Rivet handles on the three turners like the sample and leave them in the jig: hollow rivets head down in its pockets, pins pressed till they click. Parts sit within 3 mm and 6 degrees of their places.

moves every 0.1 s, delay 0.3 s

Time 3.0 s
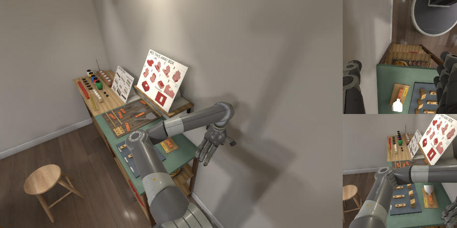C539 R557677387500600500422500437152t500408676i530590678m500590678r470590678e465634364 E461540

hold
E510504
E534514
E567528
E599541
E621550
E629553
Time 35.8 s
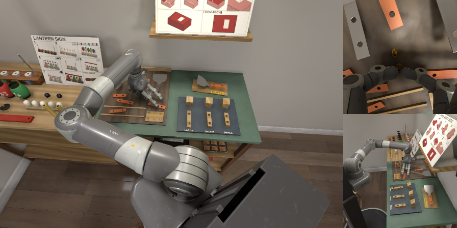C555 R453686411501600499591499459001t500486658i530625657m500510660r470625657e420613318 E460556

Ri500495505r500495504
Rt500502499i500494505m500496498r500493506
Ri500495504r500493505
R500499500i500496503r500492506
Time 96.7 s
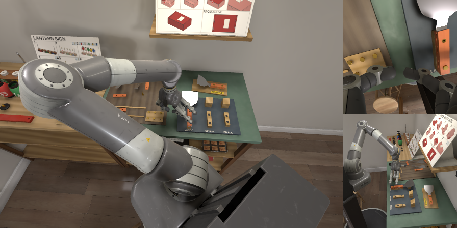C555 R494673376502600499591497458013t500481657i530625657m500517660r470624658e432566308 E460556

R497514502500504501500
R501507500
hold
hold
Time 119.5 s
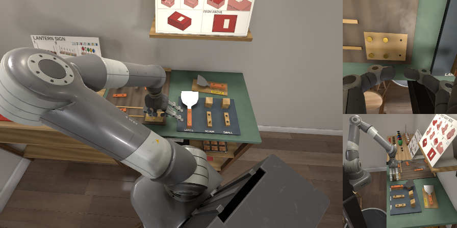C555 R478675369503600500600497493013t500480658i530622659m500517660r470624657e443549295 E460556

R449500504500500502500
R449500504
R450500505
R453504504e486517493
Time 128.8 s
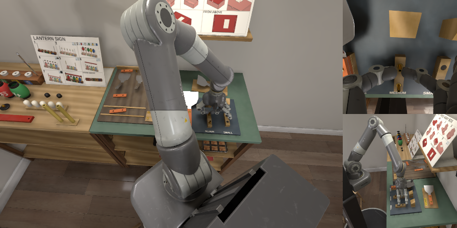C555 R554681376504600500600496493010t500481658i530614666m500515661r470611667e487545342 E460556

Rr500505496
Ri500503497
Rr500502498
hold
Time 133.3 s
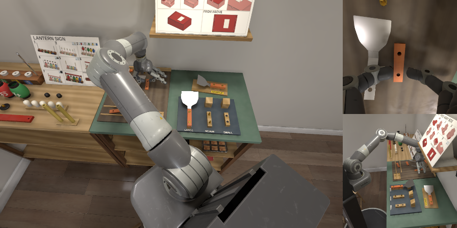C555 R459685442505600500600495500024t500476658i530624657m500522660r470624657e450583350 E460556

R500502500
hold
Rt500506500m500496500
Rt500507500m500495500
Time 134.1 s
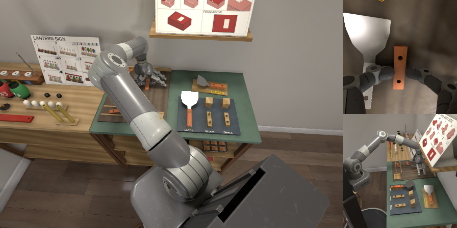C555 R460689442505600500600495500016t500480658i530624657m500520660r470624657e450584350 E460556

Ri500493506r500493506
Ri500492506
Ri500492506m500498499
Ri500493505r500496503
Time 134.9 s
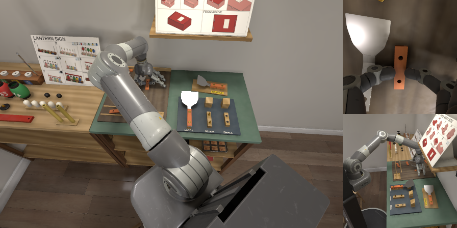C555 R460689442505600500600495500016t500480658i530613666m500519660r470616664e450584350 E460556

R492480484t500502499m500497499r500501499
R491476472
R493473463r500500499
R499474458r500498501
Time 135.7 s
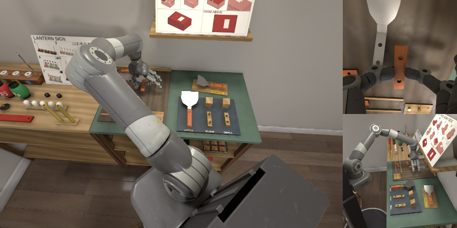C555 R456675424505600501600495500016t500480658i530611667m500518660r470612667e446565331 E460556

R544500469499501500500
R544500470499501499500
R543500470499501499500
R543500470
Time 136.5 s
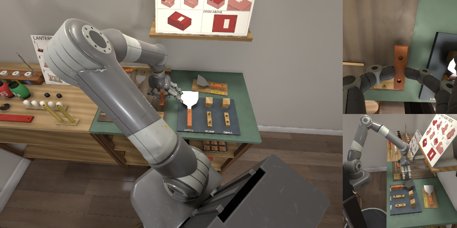C555 R491672394505600500600495498016t500480658i530611667m500518660r470610668e458545319 E460556

R543500470
R543499470499501499500
R543499470
R542500471500501499500
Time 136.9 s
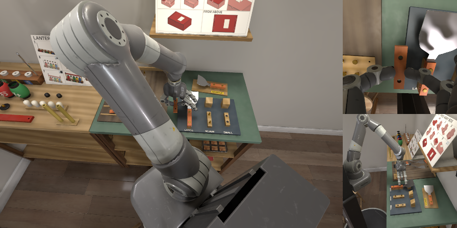C555 R510672381504600500600496496016t500480658i530611667m500518660r470610668e469538317 E460556

R543500471500502500500
R544500473
R543502485499501499500
R540504500
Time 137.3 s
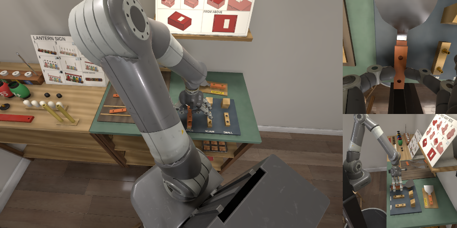C555 R529672368505600500600495494015t500480658i530611667m500518660r470610668e481532316 E460556

R527506520
R512506534
R503506530
R500506519
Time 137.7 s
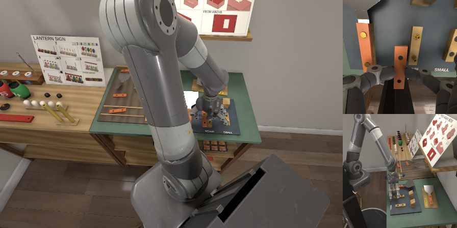C555 R548674365504600500600496493015t500480658i530611667m500518660r470610668e488534325 E460556

R500504508
R500501503
hold
hold
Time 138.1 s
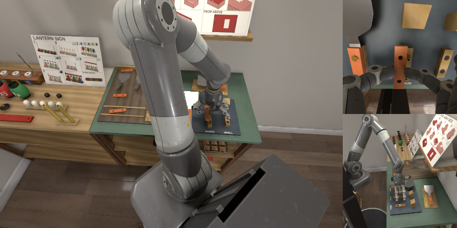C555 R549676374505600499600495493015t500480658i530611667m500518660r470610668e487539333 E460556

R506501493
R511503487501501501500
R512505487
R509505491
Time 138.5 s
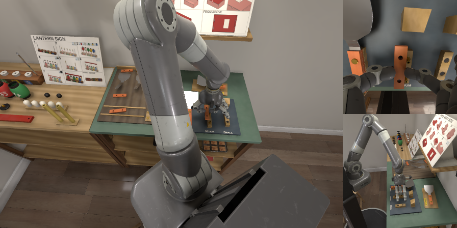C555 R549676374505600499600495493015t500480658i530611667m500518660r470610668e488539333 E460556

R503505496
R501504498
R501503499
R500503500
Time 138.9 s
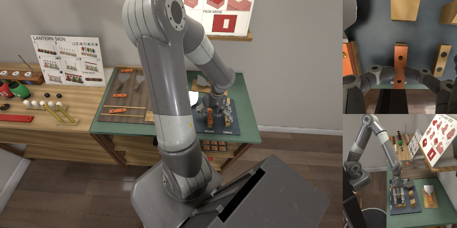C555 R554679369504600500600496492015t500480658i530611667m500518660r470610668e492538334 E460556

hold
hold
R500500500
hold
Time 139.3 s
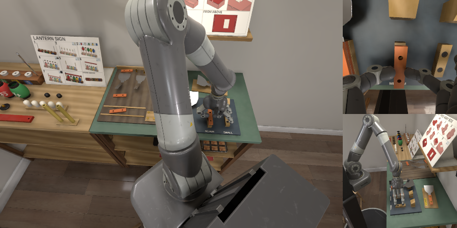C555 R554680369504600500600496492015t500480658i530611667m500518660r470610668e493538335 E460556

hold
R500503500
R500507500
R500509500
R500508500
hold
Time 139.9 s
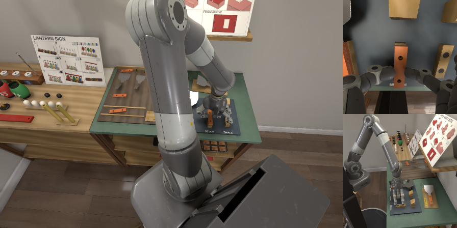C555 R554681369504600500600496492015t500480658i530611667m500518660r470610668e493539336 E460556

R500501500500500501500t500501500m500498499
R500500500m500499500
R500500500500500500500t500499500m500501500
Rt500498500m500503500
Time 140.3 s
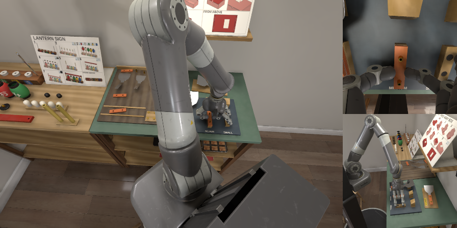C555 R554683369503600500600497492016t500480658i530611667m500518660r470610668e494540338 E460556

Rt500496500m500504500
Ri500504497r500505497
Ri500509494r500509493
Ri500510492r500510492
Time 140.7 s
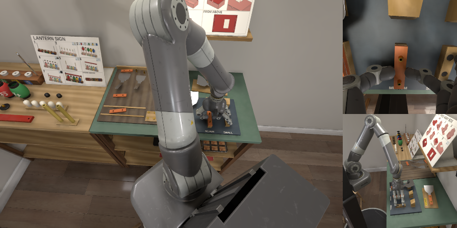C555 R554684369504600500600496492019t500478658i530611667m500521660r470610668e494540338 E460556

Ri500508493r500508493
Ri500504496r500506495
Ri500505496r500504497
hold
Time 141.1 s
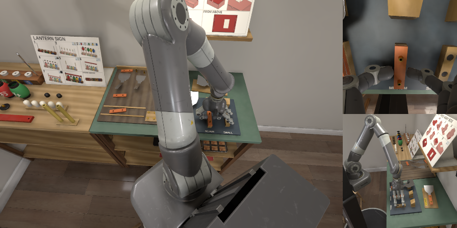C555 R554684369504600500600496492023t500476658i530619662m500522660r470620660e494540338 E460556

Ri500505496r500501499
R500499500t500499500i500504496m500501500
R500492500i500502498
R499483501
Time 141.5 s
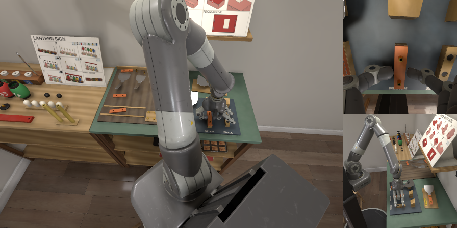C555 R554684369504600500600496492023t500476658i530622659m500522660r470624657e494540338 E460556

R494473503502500500500t500499500e489488478
R487469508502500499500e485486471
R473477516502500499500e481491476
R460488525502500500500e475499485
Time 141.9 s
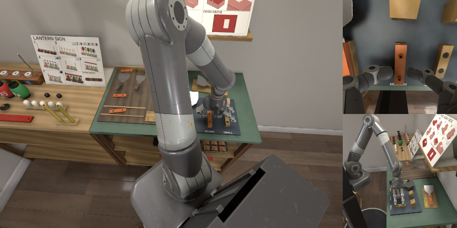C555 R552676370504600502600497492025t500475658i530624657m500523660r470625657e491537332 E460556

R454496529502499499500
R454499529502500499500
R454500528502500500500
R455500529503500500500
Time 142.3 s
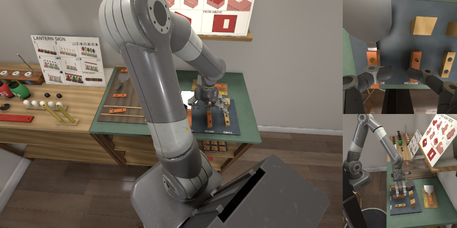C555 R537670380505600505600495492025t500475658i530624657m500523660r470625657e481535324 E460556

R454500529503500500500
R454500528503499500500
R454500528
R454500529503500500500
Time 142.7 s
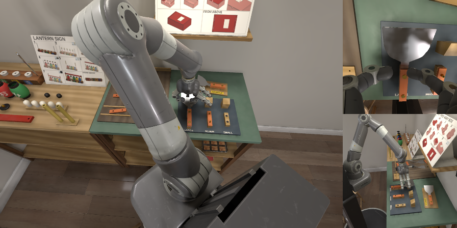C555 R517670393506599508599494492025t500475658i530624657m500523660r470625657e469540322 E460556

R454501528503500500500
R455500528503500500500
R455500529503500500500
R455500529503499500500
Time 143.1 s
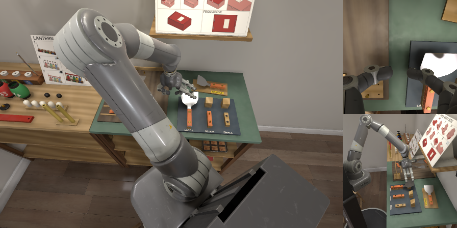C555 R497670406507599512599494492025t500475658i530624657m500523660r470625657e458547322 E460556

R455500528503499500500
R455500528503500500500
R454500528503500500500
R454500528503500500500
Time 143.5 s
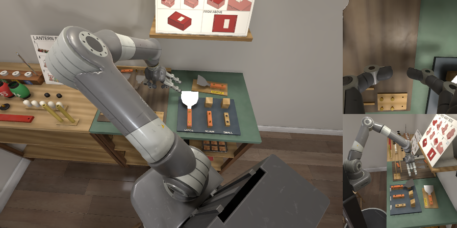C555 R477670418508598515599493492025t500475658i530624657m500523660r470625657e449555323 E460556

R455501529503500500500
R457505528503500500500
R465515522503500500500
R476524515503499500500e488526507
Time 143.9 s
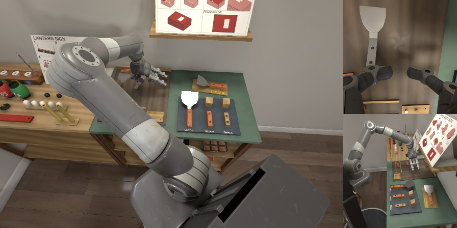C555 R456670431509598519599493491025t500475658i530624657m500523660r470625657e442566327 E460556

R488523508
R497517503502500500500
R502508500
hold
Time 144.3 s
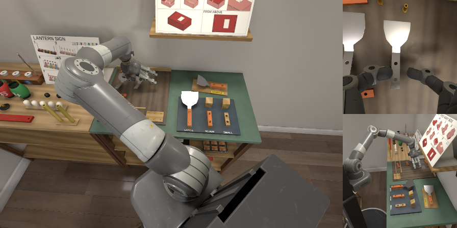C555 R445678438510597522599492492025t500475658i530624657m500523660r470625657e437577331 E460556

hold
hold
R499505499
R499511498500501500500
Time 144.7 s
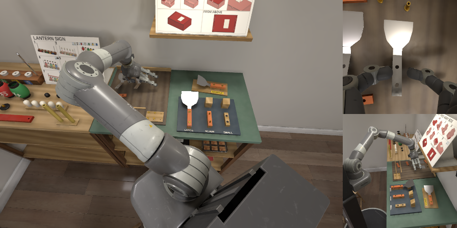C555 R445680439510597523599492491025t500475658i530624657m500523660r470625657e436578331 E460556

R499514499
R499513500500501500500
R500511500
R500509499
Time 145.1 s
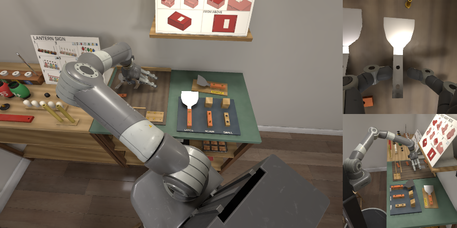C555 R445684438510597523599492490025t500475658i530624657m500523660r470625657e436580331 E460556

hold
hold
hold
Rt500505500m500495500
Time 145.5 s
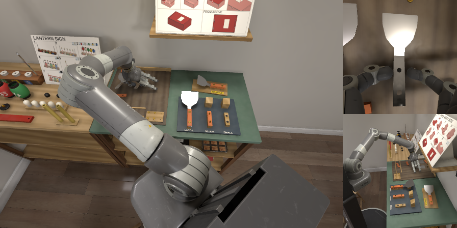C555 R445688438510597522599492489025t500475658i530624657m500523660r470625657e435582332 E460556

hold
Rt500505500m500495500
Rt500504500m500495500
Rt500505497i500497502m500488494r500497503
Rt500513492i500493506m500476485r500493506
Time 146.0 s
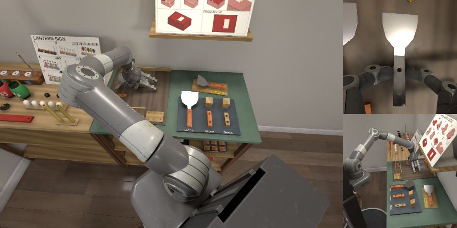C555 R445688438510597523599492489018t500478658i530624657m500520660r470625657e435582332 E460556

Rt500516489i500493506m500473481r500493506
Rt500515490i500492506m500475483r500492506
Rt500515492i500492506m500477487r500492506
Rt500512493i500492506m500481490r500492506
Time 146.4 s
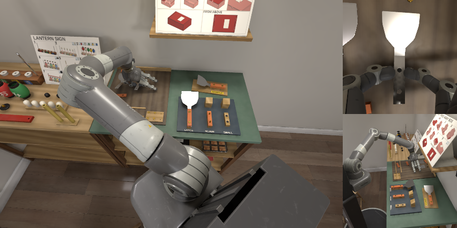C555 R445688438510597522599492489014t500479658i530619662m500517660r470619662e435582332 E460556

Ri500492505r500492505
Ri500492505r500492505
Ri500492505r500492505
R501500500t500510495i500492505m500485492r500492505
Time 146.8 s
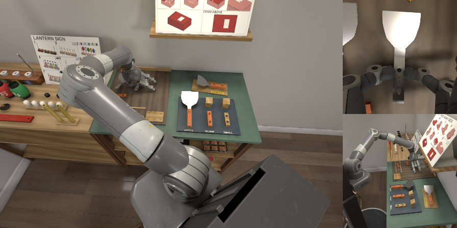C555 R445688438510597522599492490014t500479658i530611668m500517660r470611667e435582332 E460556

R504498499t500508495i500493504m500488493r500492504
R508498497i500496502m500487493r500494503
R511499495
R513500494i500499500r500496502
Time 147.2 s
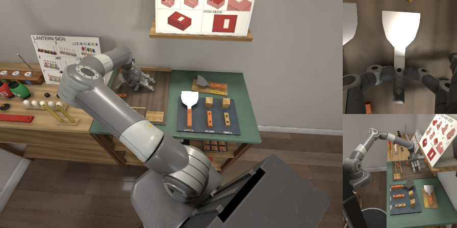C555 R445688438510597522599492490014t500479658i530601674m500517660r470604672e435581332 E460556

R514500494
R512501495t500509495i500498500m500486493r500496501
R509503496i500497501r500497501
R504504498m500487493
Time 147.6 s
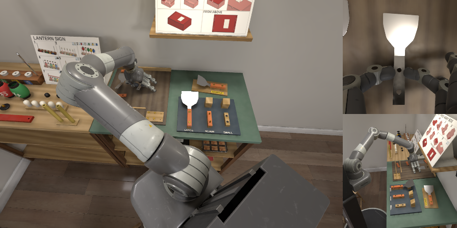C555 R450687436510597522599492490014t500479658i530598675m500517660r470598675e436578331 E460556

R502503499t500508495
hold
Rm500488493
hold
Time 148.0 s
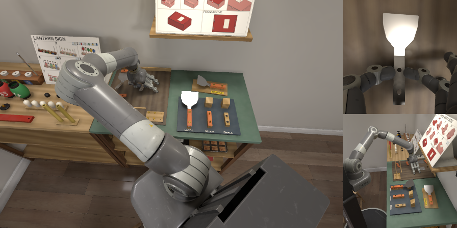C555 R453687435511597522599491490014t500479658i530595676m500517661r470595676e437578331 E460556

R500500500500500500500
hold
hold
hold
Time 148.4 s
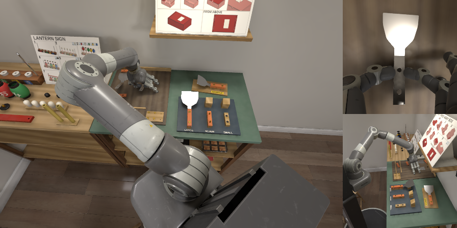C555 R453687434512597522599490490014t500479658i530595676m500517661r470595676e436578330 E460556

Rt500507496m500489494
Rt500503498m500495497
Rt500499500m500501500
Rt500498500m500502500
Rt500496500m500503500
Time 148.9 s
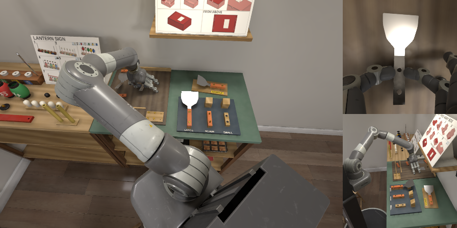C555 R453687434512597522599490490014t500479658i530595676m500517661r470595676e436578330 E460556

Rt500495500m500505500
Ri500511494m500506500r500507497
Ri500519489m500504500r500521488
Ri500520488r500519489
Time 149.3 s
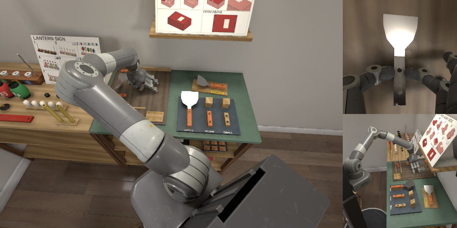C555 R453687434512597522599490490018t500477658i530595676m500519661r470595676e436578330 E460556

Ri500518488r500518488
Rr500513490
R500500500500500501500i500508494m500500499
R500500500501500502500i500504496
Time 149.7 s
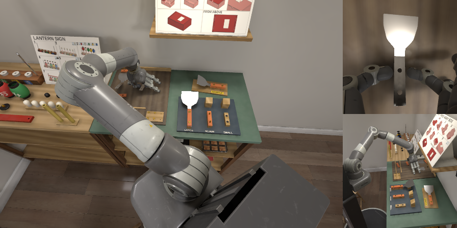C555 R453687434512597522599490490026t500474658i530614666m500524661r470613666e436578330 E460556

R500495500r500502498
R500487500i500501499
R493477501i500503497
R484472502i500503497
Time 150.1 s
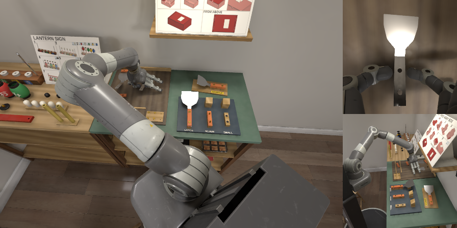C555 R453687434510597523599492490026t500474658i530621660m500523660r470624658e437576330 E460556

R470478505i500505496
R456490508i500503497
R448499509500499500500
R446501509i500504496
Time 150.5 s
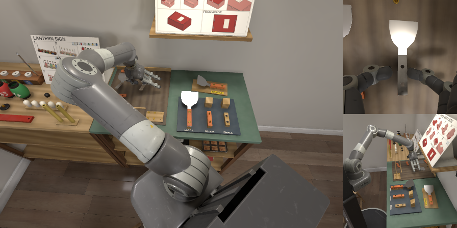C555 R448677435510597523599493490026t500474658i530620661m500523660r470625657e437574328 E460556

R450501508
R455504508500499500500i500505496
R470508505i500505496
R488512502
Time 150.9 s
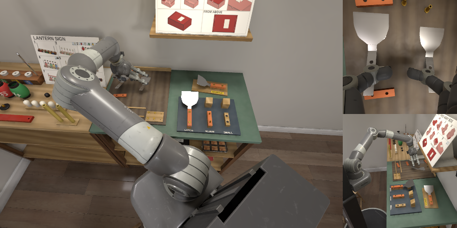C555 R425676439510597523599492490026t500474658i530620661m500523660r470625657e433584330 E460556

R499510501
hold
hold
hold
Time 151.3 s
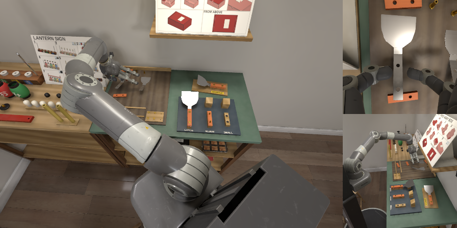C555 R415681441510597523599492491026t500474658i530624658m500523660r470625657e432590332 E460556

hold
R500505500
R500511500
R500514500
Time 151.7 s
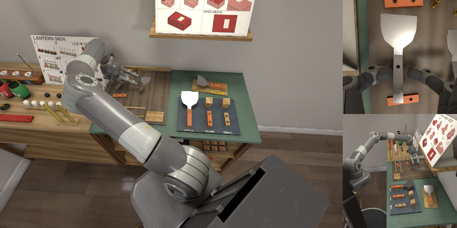C555 R415681441510597523599492491026t500474658i530623658m500523660r470625657e432590332 E460556

R500513500
R500511500
R500508500
R500504500500500501500
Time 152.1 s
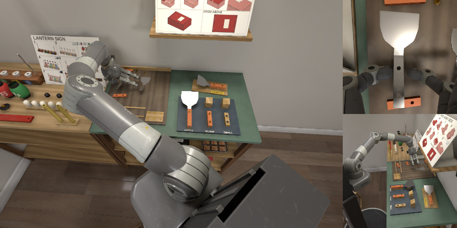C555 R415685441510597523599492491026t500474658i530623658m500523660r470625657e431593333 E460556

hold
hold
Rt500504500m500496500
Rt500505500m500495500
